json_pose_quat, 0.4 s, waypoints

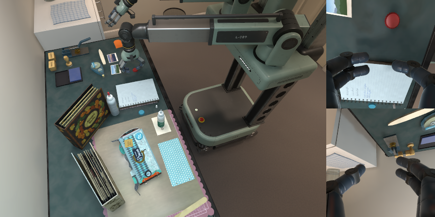R 695 -395 192, 70 -25 -67, 33 94 0, 52, tips 0 -35 146, 12 34 147, -12 34 147. L 649 -96 66, 0 1 -100, -100 1 0, 34, tips 0 26 130, 12 -25 131, -12 -25 130. Camera 748 688 875, -18 -51 -84, -95 32 1
{"right": {"position": [0.695, -0.395, 0.192], "rotation": [0.403, 0.153, 0.900, -0.068], "gripper": 0.052, "thumb": [0.000, -0.035, 0.146], "index": [0.012, 0.034, 0.147], "middle": [-0.012, 0.034, 0.147]}, "left": {"position": [0.649, -0.096, 0.066], "rotation": [0.002, -0.705, 0.709, 0.004], "gripper": 0.034, "thumb": [0.000, 0.026, 0.130], "index": [0.012, -0.025, 0.131], "middle": [-0.012, -0.025, 0.130]}}

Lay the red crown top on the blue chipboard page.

{"right": {"index": [0.012, 0.035, 0.147]}, "left": {"position": [0.627, -0.157, 0.041], "rotation": [0.001, -0.705, 0.709, 0.001], "index": [0.012, -0.025, 0.130]}}
